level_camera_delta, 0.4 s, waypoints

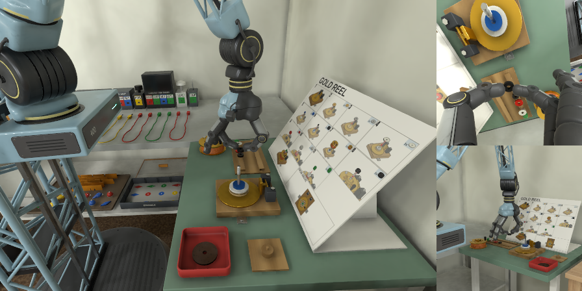R 53 334 595, 1 100 0, -92 0 39, 13, tips 0 -20 158, 30 96 176, 0 16 160, -30 97 175. Camera 420, -2 47 88, 100 4 0

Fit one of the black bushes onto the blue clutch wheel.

R492477438500533500487t500504498i500498501m500495498r500498501
